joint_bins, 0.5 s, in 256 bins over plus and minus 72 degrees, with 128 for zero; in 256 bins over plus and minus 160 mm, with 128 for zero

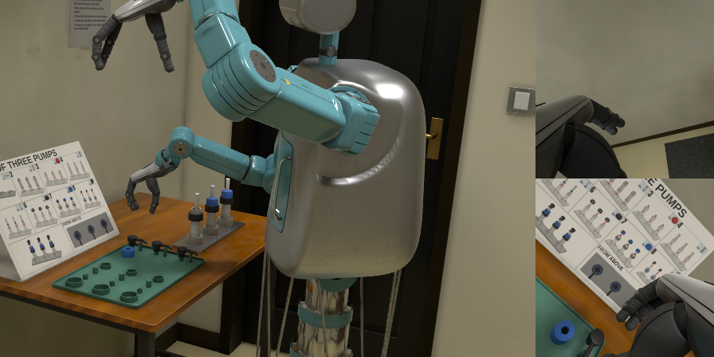R joints 4 28 8 111 11 -80 31, 440 -424 136, -1 0 -100, 87 -49 0, 41, tips 15 19 124, 21 75 126, 4 74 126. L joints 114 44 -56 106 83 -114 56, 433 224 605, 0 0 -100, -100 0 0, 96, tips 15 12 123, 21 -106 124, 4 -106 125. Torso joints 370. Base. Camera 357 1535 761, -13 -96 -26, -99 11 7

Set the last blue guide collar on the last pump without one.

136 117 116 98 114 152 132 109 128 128 128 128 128 128 128 128 128 128 128 128 128 128 128 128 255 128 128 128 128 128 128 128 128 128 128 128 128 128
